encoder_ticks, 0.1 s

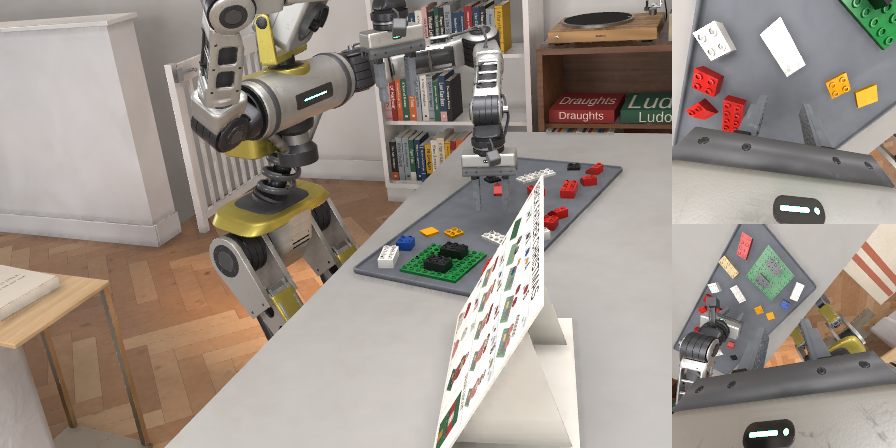R joints 150 16 -119 93 -34 85 -90, 362 -46 357, 0 0 -100, -51 -86 0, 46. L joints 96 40 -108 104 91 -74 -4, 434 156 61, 1 0 -100, -92 -38 0, 46. Torso joints 352. Base. Camera 1234 -1235 717, -62 69 -38, 77 62 -13
3754,2230,695,3109,1662,3019,1020,46,3141,2499,814,3232,3082,1201,2005,46,352,0,0,2048

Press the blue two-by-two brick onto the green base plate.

3759,2204,684,3215,1667,2903,1336,46,3150,2613,801,3243,3082,1194,1669,46,352,0,0,2048
